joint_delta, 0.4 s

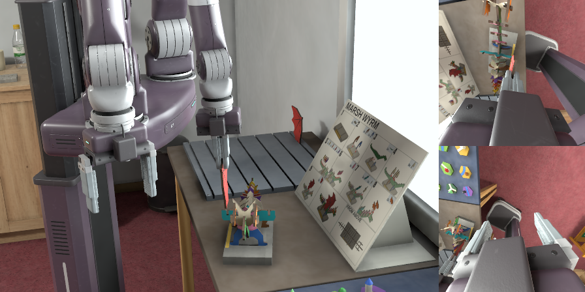R joints 67 12 6 134 0 27 -23, 165 -440 288, 0 0 -100, -71 -71 0, 94. L joints -55 17 32 110 -6 19 -22, 253 -71 205, 4 0 -100, -99 -13 -4, 4. Torso joints 764. Base. Camera 553 -1306 719, -23 91 -35, 97 23 -4

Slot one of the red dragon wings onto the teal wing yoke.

L498521511486480486521496 B500500500
